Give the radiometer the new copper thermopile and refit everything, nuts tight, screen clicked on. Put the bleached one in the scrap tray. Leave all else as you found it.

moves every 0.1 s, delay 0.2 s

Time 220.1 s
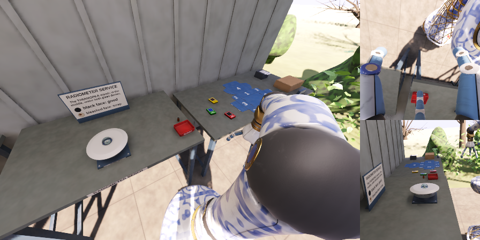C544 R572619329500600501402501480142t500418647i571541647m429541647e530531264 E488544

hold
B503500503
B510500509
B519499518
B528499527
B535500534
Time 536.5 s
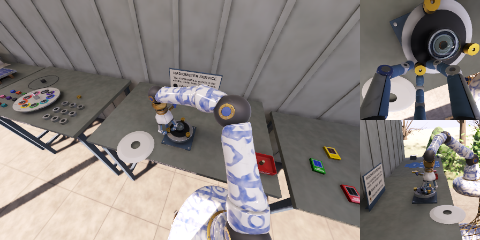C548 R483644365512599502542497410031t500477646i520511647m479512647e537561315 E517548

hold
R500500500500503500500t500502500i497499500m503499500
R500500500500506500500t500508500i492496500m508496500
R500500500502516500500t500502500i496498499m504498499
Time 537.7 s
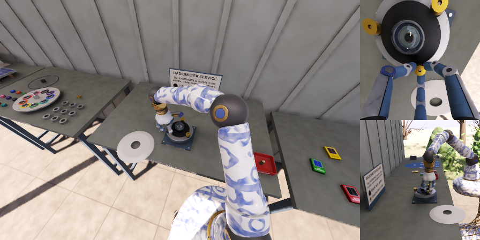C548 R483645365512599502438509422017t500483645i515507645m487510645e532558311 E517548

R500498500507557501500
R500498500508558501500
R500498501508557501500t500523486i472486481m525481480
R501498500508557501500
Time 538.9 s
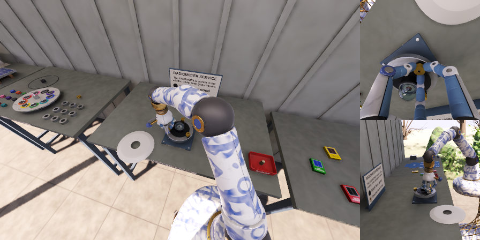C548 R482645365512599502493499600017t500483645i513508644m486510646e519553302 E517548

R500498500505531500500
R500498500505531500500t500523486i475484482m526480478
R500498500504532500500
R500498500504532500500
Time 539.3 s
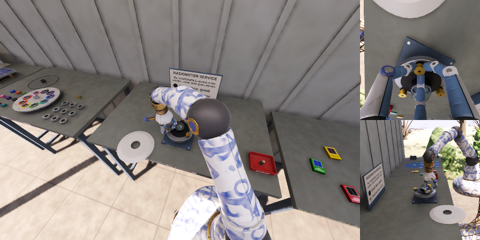C548 R482645365512599502539493592017t500483645i514508644m486510646e517553300 E517548

R500498500505532500500
R500498500505532500500i473486481m524477478
R499498500504530500500
R499498500503523500500
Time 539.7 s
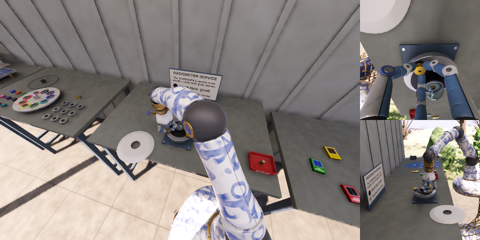C548 R483645365512599502577489563017t500483645i515506645m489512645e514553299 E517548

R499498500503515500500i471488481m521475479
R500500500499496500500
Ri470490480m520473478
hold
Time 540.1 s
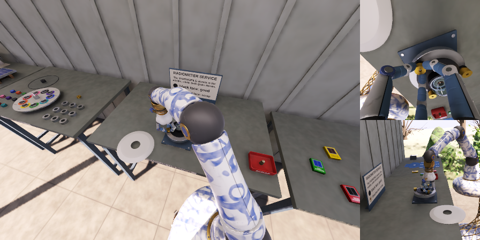C548 R483645365512599502591488539018t500483645i516505645m490513645e512553297 E517548

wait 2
Rt500515492i480492489m516482487
Rt500504498i495498498m504495498
Rt500499500i501500500m499500500
Rt500499500i501501500m499500500
Rt500498500i501501500m498500499
Rt500498500i501501500m498500499
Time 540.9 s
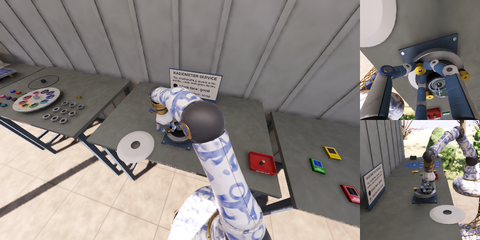C548 R483645365511599501588489546020t500482645i517507646m488513646e513553298 E517548

Rt500492500i506505500m491503500
Rt500490501i507506500m488503500
Rt500493501i506506501m489501501
Rm494500501
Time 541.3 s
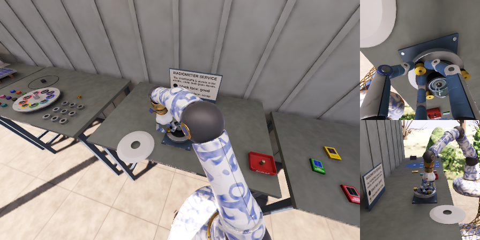C548 R483645365512599501588489546030t500477645i520509646m483515646e513553298 E517548

Rm498499501
hold
R500498500
R500496500
R500492500
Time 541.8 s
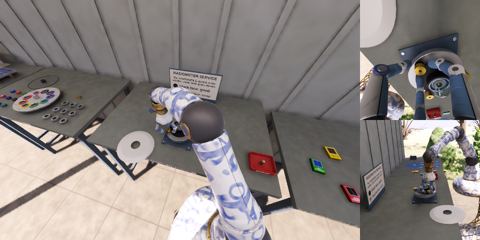C548 R483645365512599501588489546042t500472646i525514647m475515647e513553298 E517548

R500487500
R500481499500495500500
R498472498498480500500
R493469493497464499500
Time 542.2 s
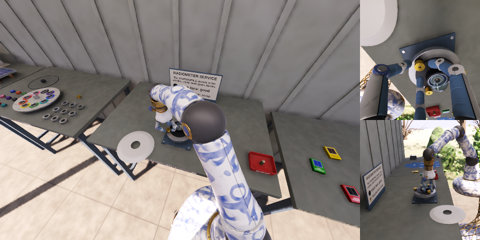C548 R482640365512599502588489547042t500471646i525514647m475515647e513552297 E517548

R479478480497452498500
R467489467499445497500
R461496462500443496500
R460498461499443495500
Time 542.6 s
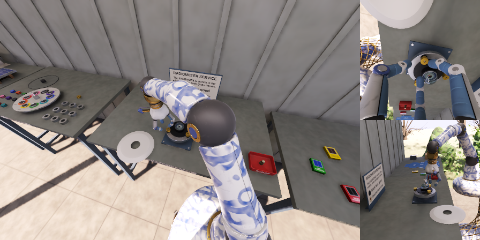C548 R476630359512599506548489587042t500472646i525514647m475515647e515548293 E517548

R460499462499443494500
R460499462500444492500
R460499462500444491500
R460500461501444488500
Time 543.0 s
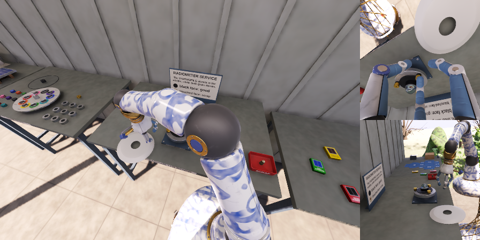C548 R461629345511598515474489596042t500472646i525514647m475515647e514544285 E517548

R461503462503446485500
R462507464507448482500
R466515468514452476500
R470521472521457472500
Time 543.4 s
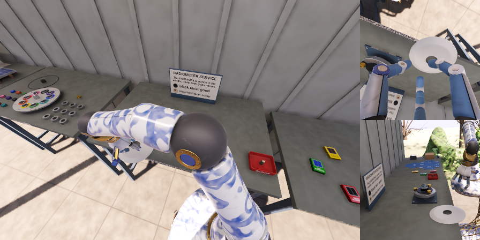C548 R441630327512595530406501535042t500472646i525514647m475515647e508545281 E517548

R474526477524465469500
R479528482525471467500
R482529486525476465500
R484530487525480462500
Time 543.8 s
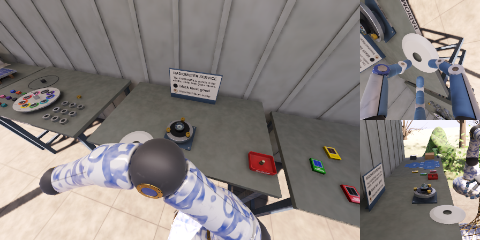C548 R430637317520577561407535486042t500472646i525514647m475515647e491554274 E517548

R486533489525484459500
R490534493523487459500
R496533498517491462500
R500528503512495469500
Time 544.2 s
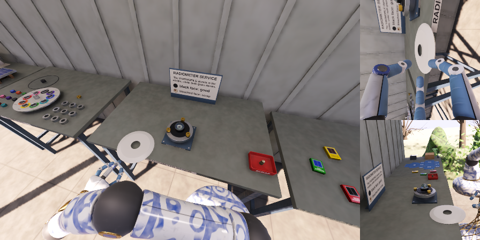C548 R423651312529529591456588486042t500472646i525514647m475515647e469577262 E517548

R502521504508498477500
R501513502505499485500
R501506501
R501501501501500499500
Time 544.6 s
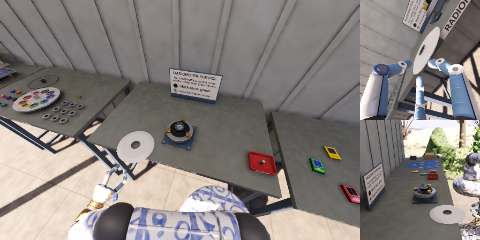C548 R422661313530502595497600499042t500472646i525514647m475515647e461601256 E517548

hold
R500499500500500500500
R500499500
R501503503t500503501i496498500m504498500
R505513513t500504501m505497500
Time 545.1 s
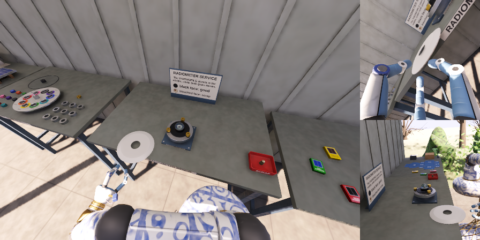C548 R422662313529499596501600500042t500472646i525514647m475515647e460604255 E517548

R508519522t500504500i495498500
R508512525t500506500i495498500m505497500
R508503524t500506500i496497500m505497500
R508496523t500505500i496497500m505497500
